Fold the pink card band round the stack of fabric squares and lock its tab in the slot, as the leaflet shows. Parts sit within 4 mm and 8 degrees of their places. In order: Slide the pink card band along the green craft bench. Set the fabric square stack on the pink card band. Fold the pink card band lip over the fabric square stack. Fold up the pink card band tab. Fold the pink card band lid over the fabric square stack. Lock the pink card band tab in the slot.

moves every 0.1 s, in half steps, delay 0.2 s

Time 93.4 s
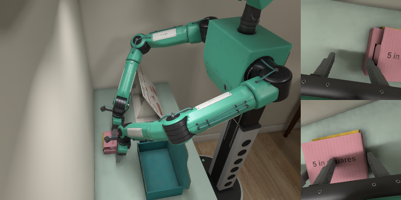C540 R447770487475594478486519597072e489658565 L458770446472596499488498599070e529660398

hold
R503500499504500500500
R503500499506500501500
R504500497506500501500
R504500497506500501500
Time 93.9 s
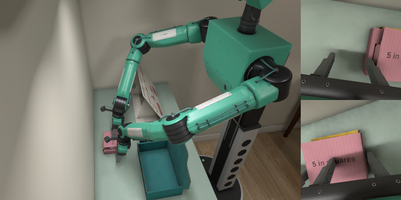C540 R447770487475595481486516598072e488658564 L458770446472596499488498599070e529660398

R504500497506500501500
R502500496
R502500496504500502500
hold
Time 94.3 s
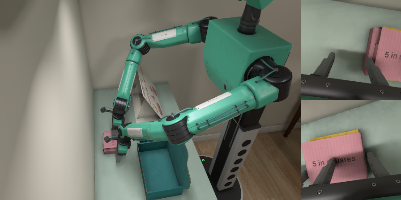C540 R447771486474595484486513598072e488658562 L458770446472596499488498599070e529660398

hold
hold
hold
R502498501503500499500 L504506500
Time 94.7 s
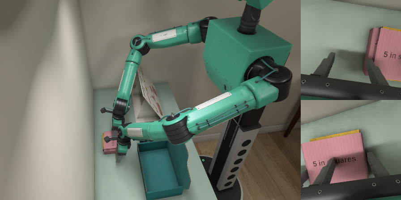C540 R447771486474595485486511598072e488658561 L458770446472596499488498599070e529660398

hold
hold
R503500499
hold
hold
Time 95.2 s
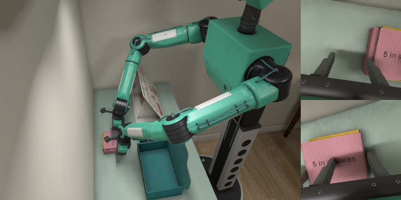C540 R447771486474596486486510598072e488658560 L458770446472596499488498599070e529660398

R503498499502500501500
R503500499504500502500
R503500499506500501500e496498478
R503502499508500502500
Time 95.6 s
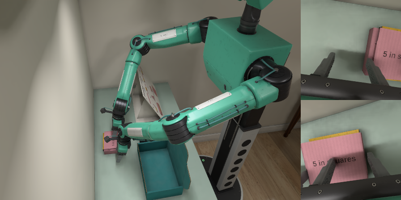C540 R447771486474596487486509599072e488658560 L458770446472596499488498599070e529660398

R501500498506500501500
hold
hold
R502496501 L504502497
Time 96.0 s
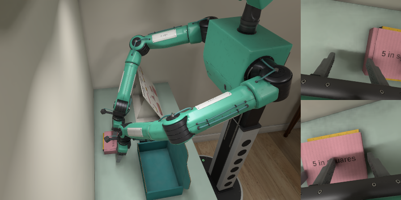C540 R447771486473596491486505599072e487657557 L458770446472596499488498599070e529660398

R501490503497500501500 L504496497
R499478506494500499500 L504484493498498499500
R501466512491500500500 L504466487
R501448521489500499500 L505446480504498502500
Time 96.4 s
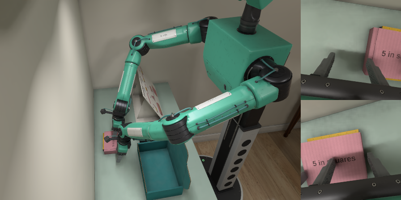C540 R447769487474596489486508599072e487656560 L458769445472596498488498599070e529659397

R500436531491500500500 L506434474510500503500
R497428537492500498500e502454555 L507430472513500502500
R498430535494500499500 L505432471515500501500
R498444526494500499500 L504446478513500502500
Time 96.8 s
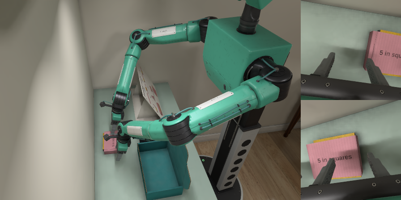C540 R446757493474595482486514598072e488648572 L459757441471596503487493599070e530650386

R502464519 L504464482508500502500e510478471
R502482510 L504482493
R501492503
hold
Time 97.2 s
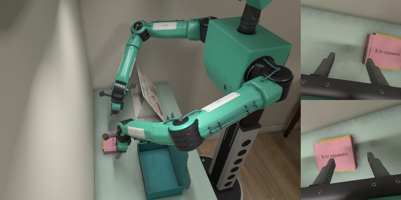C540 R446749497474594480486517597072e489643579 L459749437470595510487486598070e532644379

hold
hold
hold
hold
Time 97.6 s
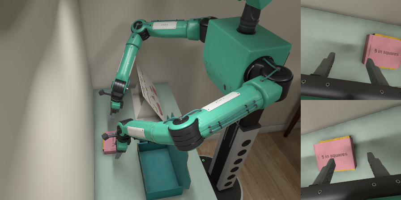C540 R445749497475595480486517598072e489643579 L459749437470595509487486598070e532645379

hold
hold
hold
hold
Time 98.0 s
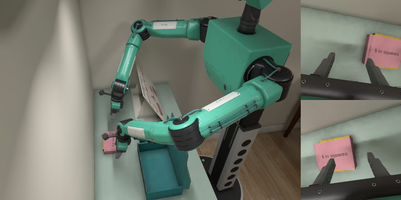C540 R446749497475595480486517598072e489643579 L459749437470595509487486598070e532645379

hold
hold
